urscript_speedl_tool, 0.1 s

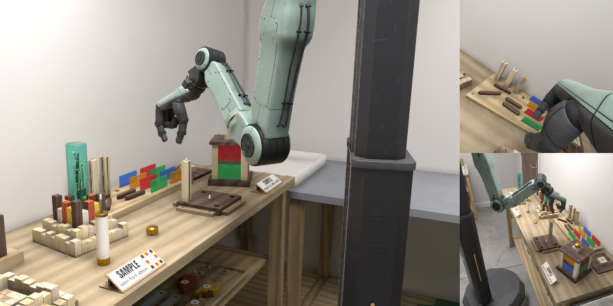R -172 271 1449, -1 100 1, -86 -1 51, 18, tips 20 30 148, 20 82 150, 8 52 89, -13 48 79. Base. Camera 467, 0 21 98, 100 -1 0

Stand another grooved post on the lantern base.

speedl(in_tool([0.082, 0.213, -0.005, 0.02, -0.01, -0.09]), a=5)
rq_move(215)
set_thumb([0.000, 0.000, 0.000])
set_index([0.000, 0.000, 0.000])
set_middle([0.000, 0.000, 0.000])
set_ring([0.000, 0.000, 0.000])
set_base([0.000, 0.000, 0.00])
